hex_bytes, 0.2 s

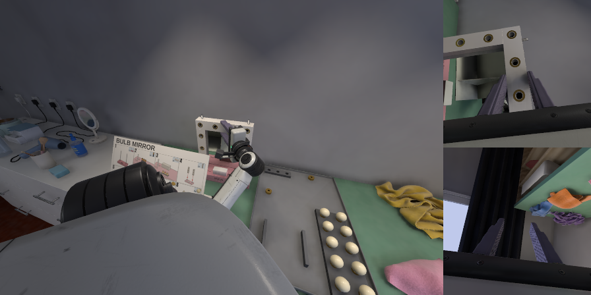R 545 333 -177, 87 50 -2, 2 0 100, 56. L 9 295 606, -32 0 95, 0 -100 0, 44. Base. Head 65 33. Camera 567, 0 55 84, 100 0 0

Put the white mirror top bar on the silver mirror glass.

80080080080080080090880C7FD8038267FB7F490C800800800800800
